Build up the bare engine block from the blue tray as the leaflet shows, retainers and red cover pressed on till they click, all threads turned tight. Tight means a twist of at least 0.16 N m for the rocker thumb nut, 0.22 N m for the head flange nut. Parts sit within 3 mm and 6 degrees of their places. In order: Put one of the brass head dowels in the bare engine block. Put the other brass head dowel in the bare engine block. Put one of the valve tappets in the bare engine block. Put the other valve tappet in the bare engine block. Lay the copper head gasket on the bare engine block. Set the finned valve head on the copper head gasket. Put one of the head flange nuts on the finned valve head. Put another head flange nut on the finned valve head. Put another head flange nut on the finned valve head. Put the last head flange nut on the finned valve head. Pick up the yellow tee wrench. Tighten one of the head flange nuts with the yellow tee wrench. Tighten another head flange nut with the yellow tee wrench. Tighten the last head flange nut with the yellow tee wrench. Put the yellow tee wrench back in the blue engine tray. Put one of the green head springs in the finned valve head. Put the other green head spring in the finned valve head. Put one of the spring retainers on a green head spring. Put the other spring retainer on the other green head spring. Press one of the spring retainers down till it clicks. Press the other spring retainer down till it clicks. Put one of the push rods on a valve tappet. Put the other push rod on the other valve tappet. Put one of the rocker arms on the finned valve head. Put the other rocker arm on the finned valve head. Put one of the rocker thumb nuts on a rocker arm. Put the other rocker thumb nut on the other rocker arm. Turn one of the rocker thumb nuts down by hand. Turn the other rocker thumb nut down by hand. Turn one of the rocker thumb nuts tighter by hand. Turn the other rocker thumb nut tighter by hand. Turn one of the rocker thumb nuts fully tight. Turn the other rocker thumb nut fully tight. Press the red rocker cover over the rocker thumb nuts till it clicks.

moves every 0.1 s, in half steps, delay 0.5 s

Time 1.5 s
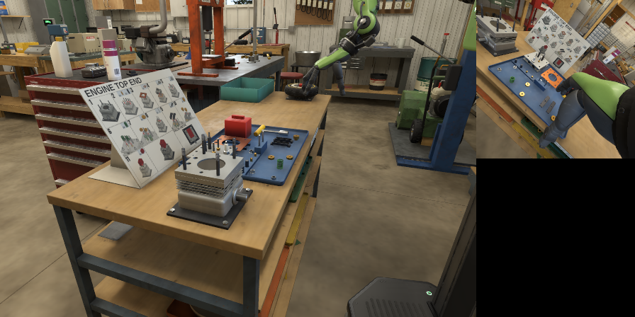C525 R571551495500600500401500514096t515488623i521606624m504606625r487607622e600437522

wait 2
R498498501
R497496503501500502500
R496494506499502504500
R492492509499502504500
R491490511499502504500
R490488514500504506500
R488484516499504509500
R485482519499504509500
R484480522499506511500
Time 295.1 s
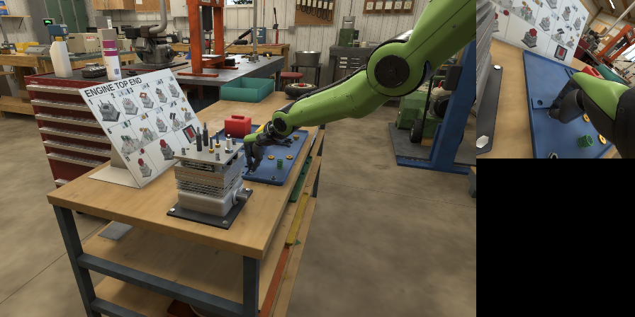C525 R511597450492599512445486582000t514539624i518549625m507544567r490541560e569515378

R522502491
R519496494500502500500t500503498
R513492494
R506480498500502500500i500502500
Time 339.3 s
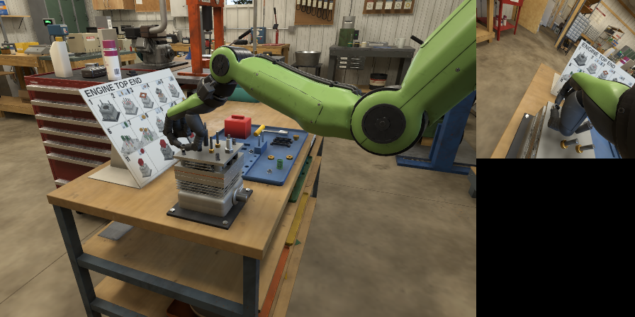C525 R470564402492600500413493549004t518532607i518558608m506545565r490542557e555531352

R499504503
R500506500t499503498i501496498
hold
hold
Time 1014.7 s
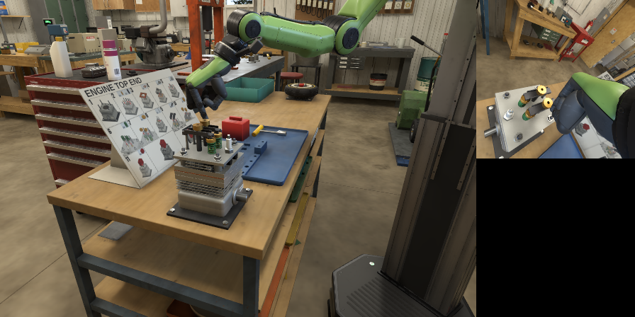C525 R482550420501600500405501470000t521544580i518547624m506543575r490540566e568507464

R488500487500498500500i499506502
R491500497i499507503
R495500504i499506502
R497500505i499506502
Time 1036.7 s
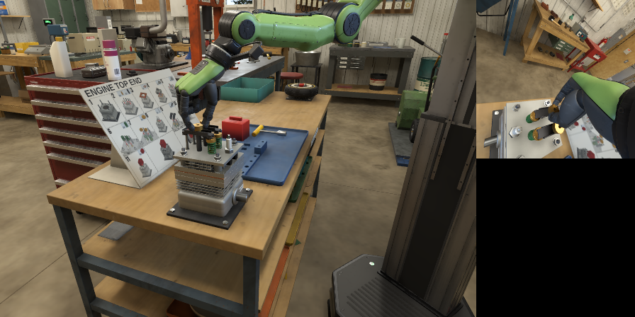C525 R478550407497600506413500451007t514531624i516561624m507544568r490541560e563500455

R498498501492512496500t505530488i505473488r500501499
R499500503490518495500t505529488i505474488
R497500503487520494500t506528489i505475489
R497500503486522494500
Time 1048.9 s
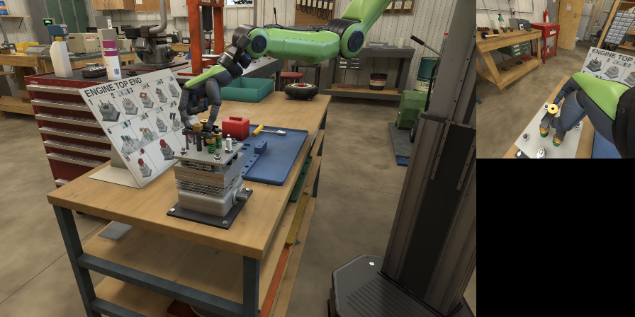C525 R478551409493589455401500515018t508523623i515570625m507542567r490542560e570509463

Rt515502500
Rt516502500
Rt516503500
R497496490502498499500t517503500
R496496489508492499500
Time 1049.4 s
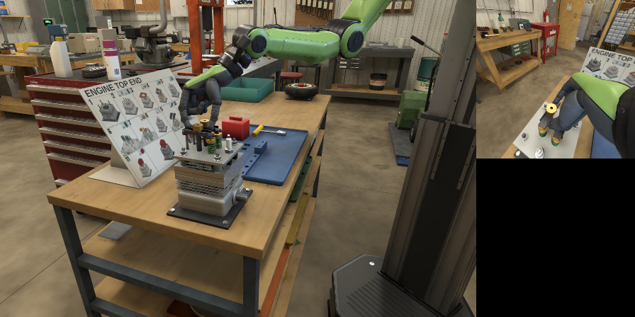C525 R478551409494589456401500515021t511520624i515571625m506543573r490540566e570509464

R494496487515486500500t517503500
R493494485521480500500
R495494485523476499500t517504499
R495494485523474501500t504506499i500498500
R497496484521472502500t499513497i501492498m500500498r500501498
R499496484522472503500i502492499m500500497r500500497
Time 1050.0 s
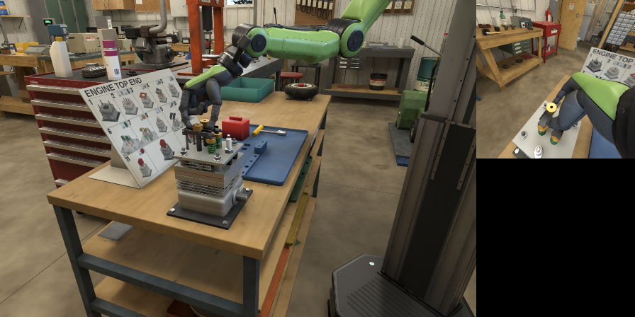C525 R479551409496592460401500511020t513521624i515570625m506544574r490540566e569508462

R501500489522470503500t495496501i500503501m500500501r500500501
R499498496520470504500t497493502
R500500500518474505500t498493501i499506501
R500500500514480504500i500502500
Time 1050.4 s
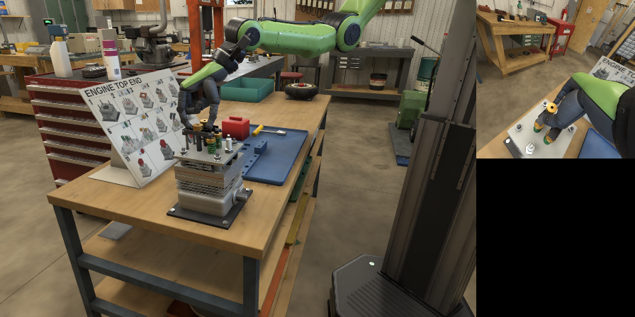C525 R478551409501596474400500496017t525524624i515569625m506544574r490540566e566505460

R502502499509488503500t500499500
R501500497504494501500t501501500
Ri499500500
R499498498t500501500
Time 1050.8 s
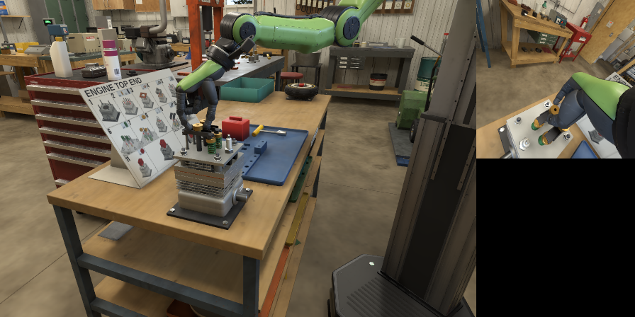C525 R478550407503599490403500474015t516526624i516568625m506543573r490540566e564501457

hold
hold
hold
Rt500506500i500492500
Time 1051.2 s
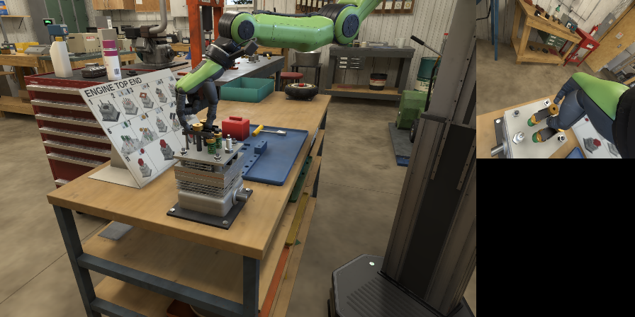C525 R478550408501600497407500464019t515523625i516570625m506544574r490540566e563500456

Ri501490500
Rt500505500i500495500
Rt500505500i500501500
Rt502517495i503483494m500500499r500500499
Rt504533486i506467485m500500497r500500497
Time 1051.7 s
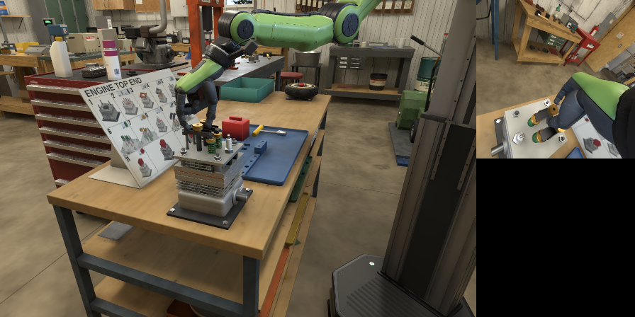C525 R478550408501600497407500465018t515524625i515570625m506544574r490540566e563500456

R499500498t505541478i508460477
Rt505538480i507463479m500500497r500500497
Rt506537482i507464481m500500497r500500497
Rt506535484i506466483m500500497
Rt506532486i506468485m500500497r500501497
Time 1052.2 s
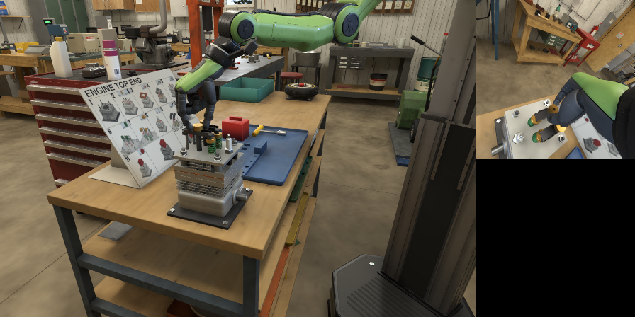C525 R478550408501600497407500465008t515530624i516563625m506544574r490540566e563500456

Rt506529488i505472487m500500497
R500500500497504499500t505525491i504476490m500500497r500501497
R501500502493512498500t504521493i503479492m500500497r500501497
R501500502489518497500t504519493i503481493m500500497
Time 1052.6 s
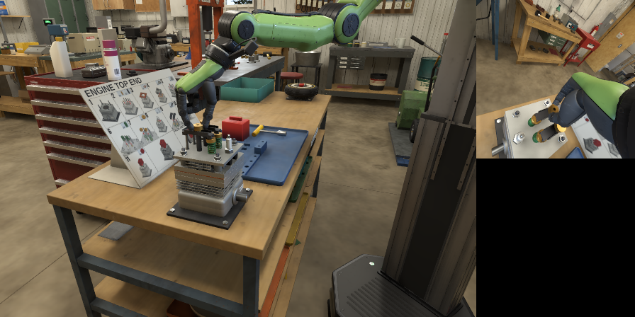C525 R478550407501600497407500464007t514531624i516561625m506544570r490540562e563500456

R499500504486522496500t505518494i503483494m500501498r500501498
R499500504484524497500m500501498r500501499
R501500504484524497500t507523492i504478492m500501499
R501500504484520497500t507526491i504476490
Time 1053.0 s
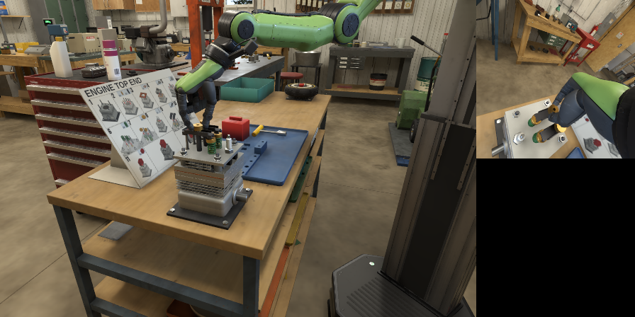C525 R478550407502600496406500466007t514530624i515562625m506544566r490541558e563500456

R501500502487518498500t507527490i503474489
R501500502489514499500t508527490
Rt508521493i500479491
Rt508513496i498486495
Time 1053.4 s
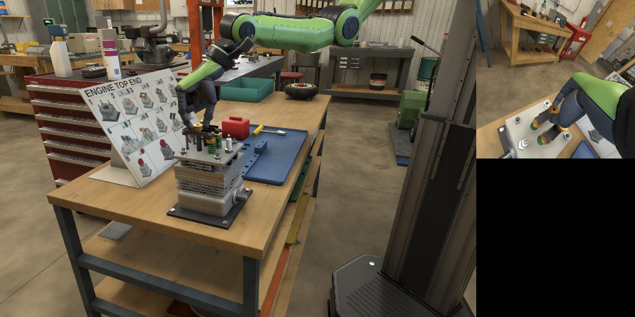C525 R478550408503599484402500482008t513530624i516562625m506545563r490543556e564502458

Rt508510497i498489496
Rt506513497i499487496
Rt505518495i502484495
Rt505524491i504478491
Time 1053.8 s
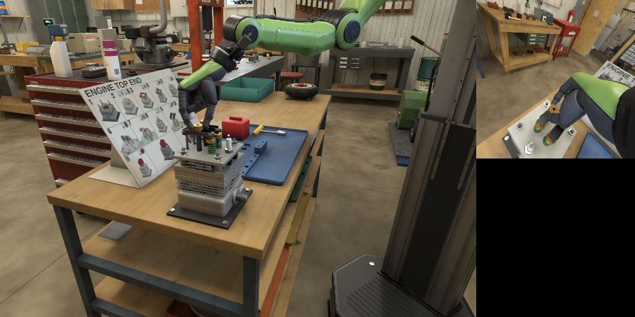C525 R478550408502597475400500493008t513531624i519561626m506545563r490543556e566504459

Rt504526490i504476489
Rt504523492i504477491
R500502500t503525491i500474489
Rt505530488i497471486
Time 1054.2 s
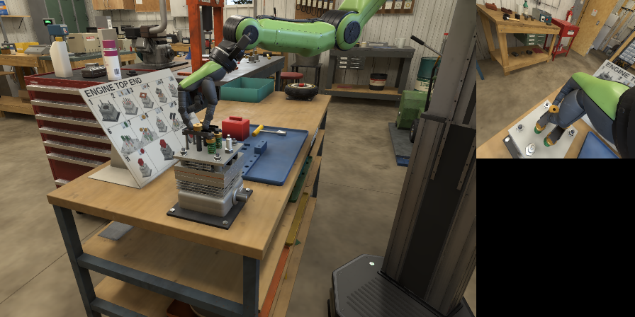C525 R478550408502597475400500493009t517530624i515562625m506545562r490543556e566504459

Rt505526490i497474488
Rt507526490i501475488
Rt507522492i501479491
Rt507518494i501483494
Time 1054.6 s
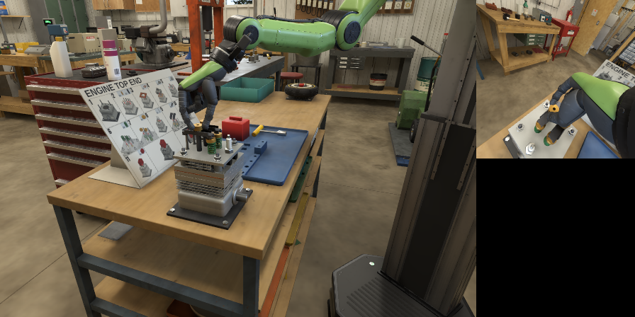C525 R478550408502597475400500493006t517531624i524560625m506545562r490543556e566504459

Rt498511496i502486495
R504504513t491501500i502489496
Rt491497502i502491497
R506504513t490496502i501493497
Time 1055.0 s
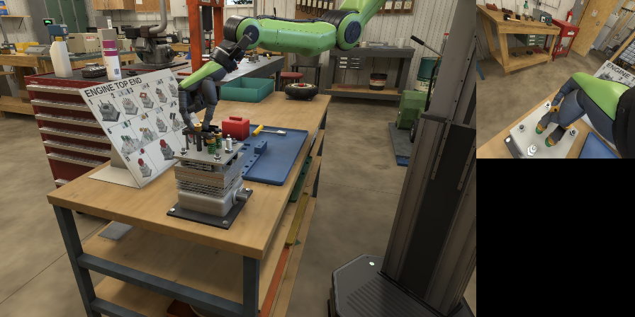C525 R478550407501597475400500493007t516531624i518560625m506545562r490543556e566504459

Rt490494503i500494498
Rt490491503i500497499
R506504513t491490503i500498499m500500501r500500501
R506498513t490487504i500501500m500499503r500499503
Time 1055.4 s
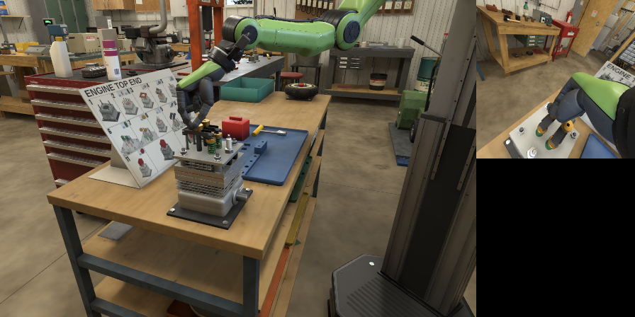C525 R477550406501597475400499493000t526546619i516556624m506545562r490543556e565503458

R506490513t490483504i499507500m500499504r500499505
R506484511t490481504i499511501m500499509r500500507
R502482508t492486502i499510501r500499506
R500488500r500499504
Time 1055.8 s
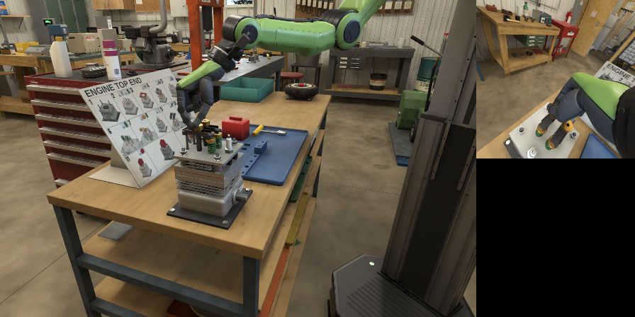C525 R477550406501597475400499493000t525545620i516558625m507545563r490543556e565504459

R499496496t499498500i500501500m500500502r500498503
R501500496m500500502
hold
hold
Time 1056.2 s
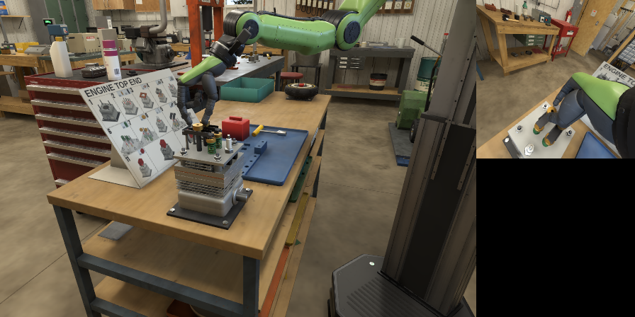C525 R478547408501597475400500494012t516528624i515567625m507544570r490542562e566504459

R501500502
hold
hold
R501500504507492502500
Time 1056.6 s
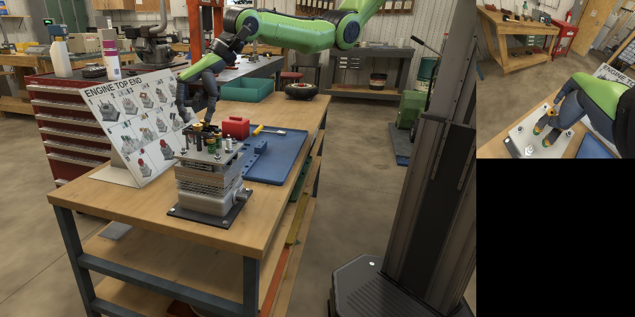C525 R478546408502597475400500493018t514524624i515570626m507544574r490540566e566504459

R505500509514484504500
R507500510516480505500
R508500512518478505500
R508498512520476504500
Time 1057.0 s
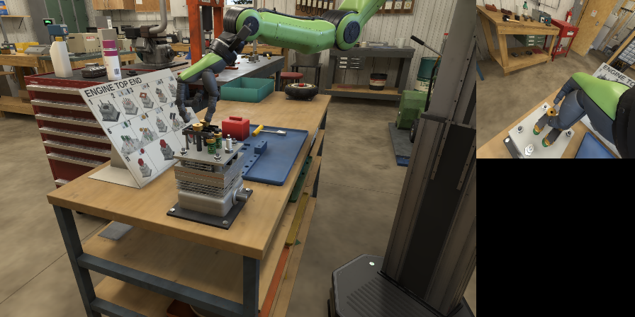C525 R478546408502597475400500493018t515524624i515570626m507544574r490540566e566504459

R508500512520474504500
R508500512521474506500
R508498512519476507500
R506498511516478505500
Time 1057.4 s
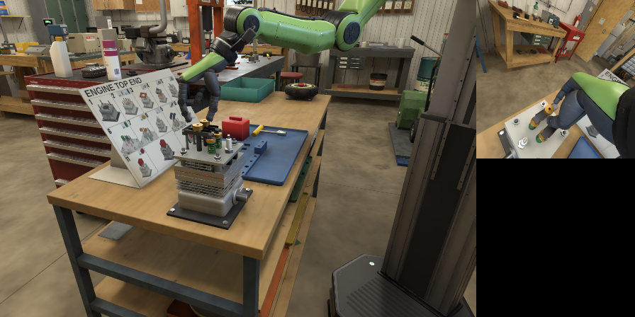C525 R479546410501599487402498480018t515524624i515570626m507544574r490540566e566504460

R504498507513484502500
R503498503509490501500
hold
R500502500500500500500
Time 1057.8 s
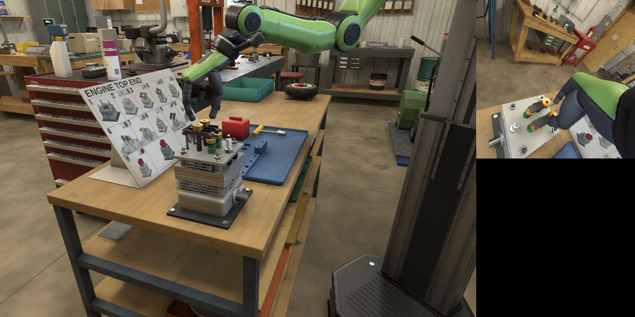C525 R481546414498600502408499461018t515524624i515570626m507544574r490540566e567505461

hold
R500500500
hold
hold
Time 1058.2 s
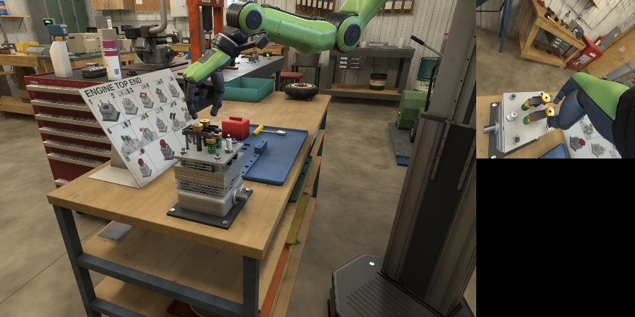C525 R481546415496600508411500454018t515524624i515570626m507544574r490540566e567505461

R500508500
R499516498
R499520498
R499516498
R500510500
hold
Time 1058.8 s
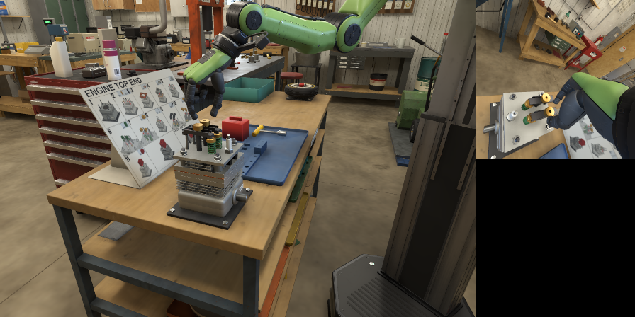C525 R481546415496600508411500454018t515524624i515570626m507544574r490540566e567505461

hold
hold
Rt500505500i500494500
hold
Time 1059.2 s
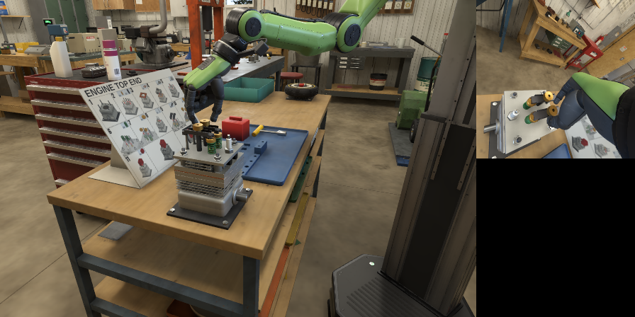C525 R481550415496600508411500454018t515524624i515570626m507544574r490540566e567505461

Ri500494500
Rt501500500i500498499
Rt501512497i502487496m500500499r500501499
Rt503528489i505472488m500500497r500500497
Rt505542479i508460477
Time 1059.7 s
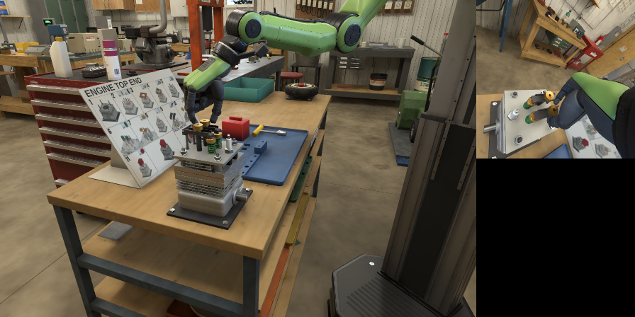C525 R481550415496600508411500454014t515526624i515567626m507544574r490540566e567506461

Rt506545475i509458473m500500497r500500497
Rm500500497r500500497
Rt506542477i508460475m500500497r500500497
Rt505539481i507462479m500500497r500500497
Rt504535484i506466482m500500497r500501497
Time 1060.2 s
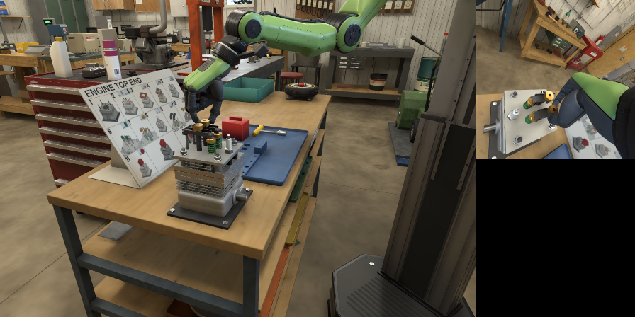C525 R481550415496600508411500454007t515530624i516561625m507544572r490540564e567506461

Rt504531486i506469485m500500497r500501497
Rt503527489i504473488m500500497
R499500503497504499500t503525491i504476490m500500497r500501498
R497500503492512496500t502523492i504478491m500501498
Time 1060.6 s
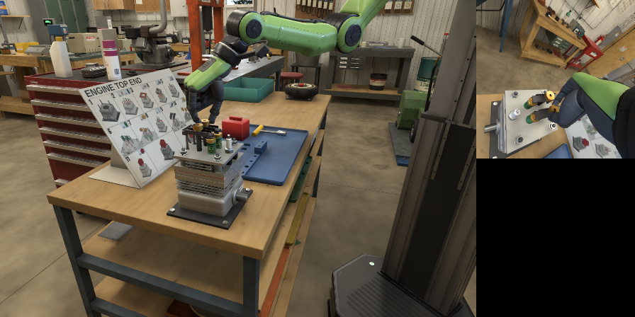C525 R481550415496600508411500454006t515531624i516561625m507544569r490540561e567506461

R497500503490518495500t502519494i503481493m500501498r500501499
R499500503487520494500t502522493i502479492r500501499
R499500503488520495500i500480492
R499500504488518495500t503515495i500486495
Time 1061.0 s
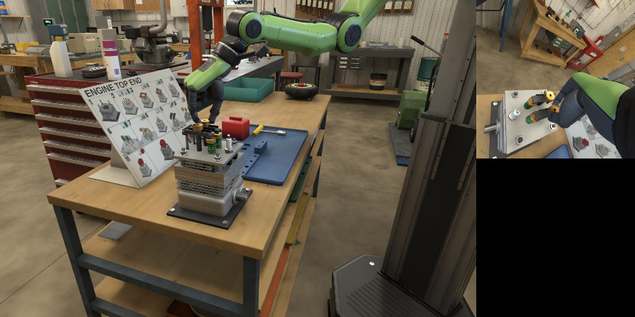C525 R481550415496600508411500454007t515530624i516561625m507544565r490541557e567506461

R499500504491514497500t504518494i502484494
Rt504521493i503481493
Rt502514496i501488496
Rt501515496i501487496
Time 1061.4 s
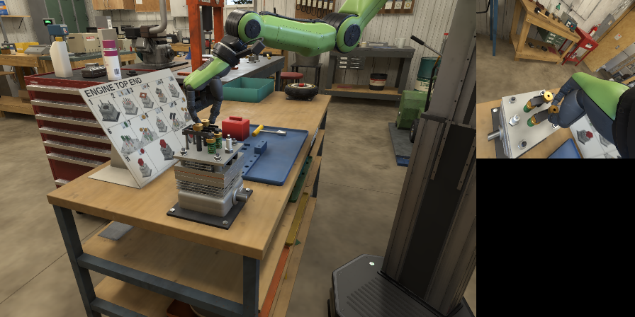C525 R481550415501600499405500468008t514529624i516561625m507545562r490543556e567506461

Ri501486495
R501500502498502501500t502520493i503481493
R499500503496508499500t502515495i502486495
R499500503491512499500t502514496
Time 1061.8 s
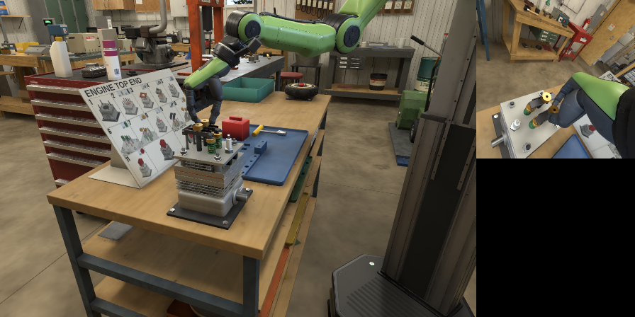C525 R481550415502600495403500474008t516530624i517561625m507545562r490543555e567506462

R499500503491516497500t502518495i502483494
R499500504489516497500t502517495i502485495
R499500504489516497500t502516495i502486495
R501500504489514499500t501518495i502485495
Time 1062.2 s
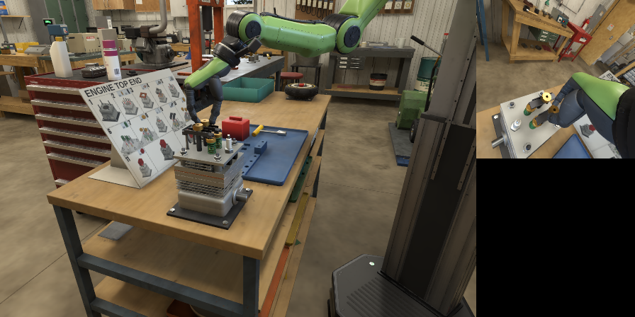C525 R481550415501600494403500475008t516530624i516561625m507545562r490543555e567506462

R501500504489512499500t502521493i503481493
R501500502493510498500t502524491i503478491
Rt502526490i504475489
Rt503529488i506473487
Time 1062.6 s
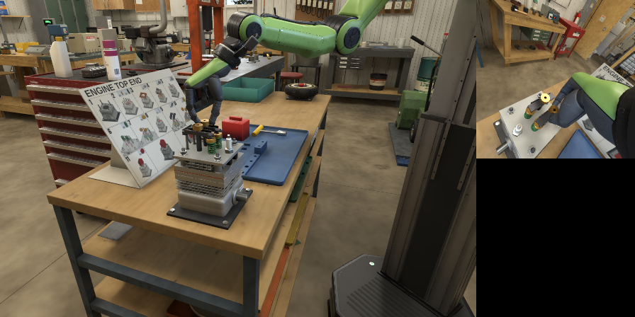C525 R481550415502599485401500487009t516529624i516561625m507545562r490543555e568507463

Rt503531487i506470486
Rt502528489i504473488
R501498504498504501500t503530487i506472487
R501500504492508501500t503528489i505473488
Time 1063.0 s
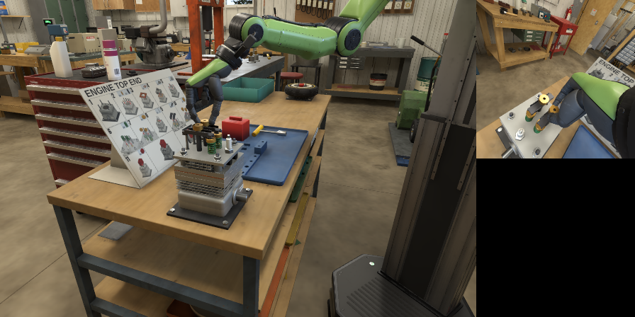C525 R481550415502598479400501494008t516530624i515561625m507545562r490543555e569508464

R501500504490512501500t502524491i503477490
R502500506487516500500t502525490i505476490
R502500506485516500500t501524491i504477490
R502500506485516500500i504477491
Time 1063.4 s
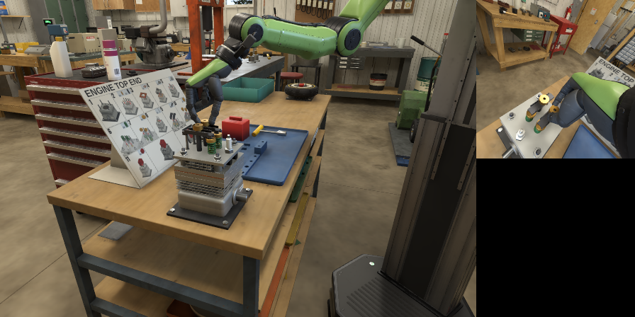C525 R481550415502598479400501495007t516530624i516561625m507545562r490543555e569508464

R502500506485514500500
R502500506486514502500
R501500504490510501500t501522492i504478491
Rt501521493i504479492
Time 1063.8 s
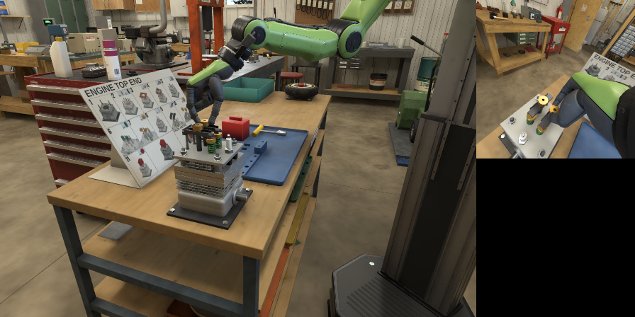C525 R481550415499596471400500504008t516530624i515561625m507545562r490543555e570509466

Ri503480492
Rt501520493i503480492
hold
Rt501511497i502490497
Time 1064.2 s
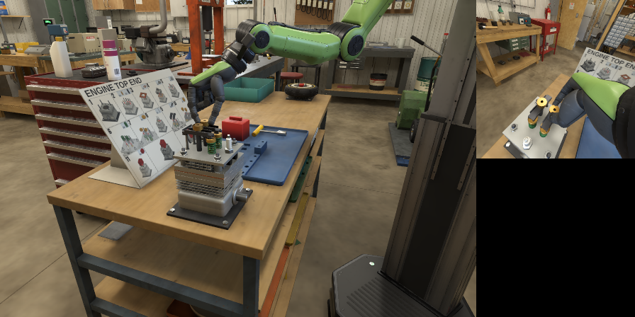C525 R481550416495592462401500514008t516530624i515561625m507545562r490543555e572512468

Rt500500501i500501500
Rt500499500i500502500
Rt500498500i500503500
Rt500497499i500503500
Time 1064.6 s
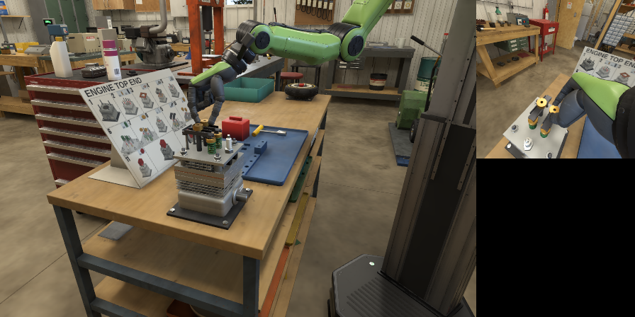C525 R481550415494592461401500515008t516530624i515561625m507545562r490543555e572512468

Rt499495500i499506500m500500502r500499503
Rm500499506r500498506
Rt500498500r500497506
Ri500501500m499500506r500499506
Rt500501500r500500505
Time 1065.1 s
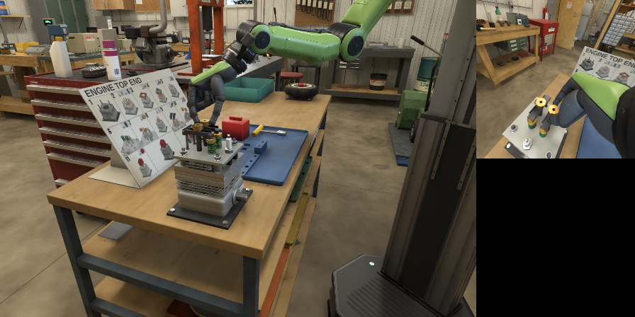C525 R481550416495592461401501515013t516526624i516565625m507545562r490543555e572512468

Rm500501503
Rm500500502
Rm500500502
Rm500500502
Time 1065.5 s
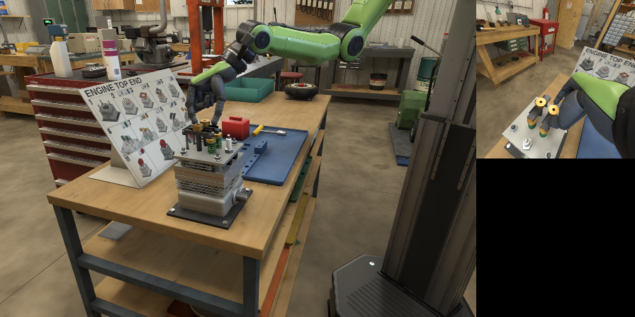C525 R481550416495592461401501515019t515523624i515570625m507544568r490540562e572512468

Rm500500502
R500500500503496501500
R499500498508492499500
R499498496516484497500m500500501
R499498496520478498500
R499498496523474499500
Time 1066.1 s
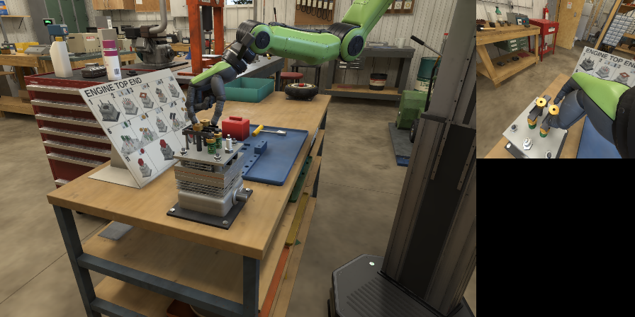C525 R481550416495592461401501515018t515524625i515570626m506544573r490540566e572512468

R499498496523472501500
R499498496521472502500
R501500496521472502500
R501500496520472502500
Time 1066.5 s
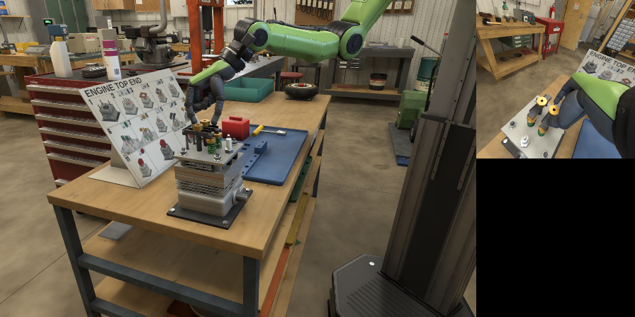C525 R481550416498595469400500507018t515524625i515570626m506544574r490540566e571511467

R501500496520472504500
R501498496519470507500
R501498496519470507500
R501500496516474505500
